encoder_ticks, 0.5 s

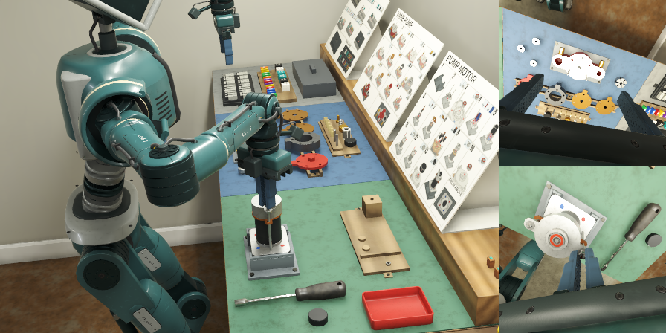R joints 111 77 -107 133 96 -89 -163, 321 -292 170, 0 0 -100, 62 -79 0, 9. L joints 0 116 18 120 -59 91 -146, 327 349 302, 0 0 -100, 0 100 0, 110. Torso joints 427. Base. Camera 153 -1460 845, 10 89 -45, 98 -15 -8
3309,2929,834,3563,3139,1030,193,9,2046,3372,2251,3411,1381,3082,390,110,427,0,0,2048

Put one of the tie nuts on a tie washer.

3296,2924,834,3563,3129,1032,333,7,2045,3374,2252,3410,1382,3081,390,110,427,0,0,2048
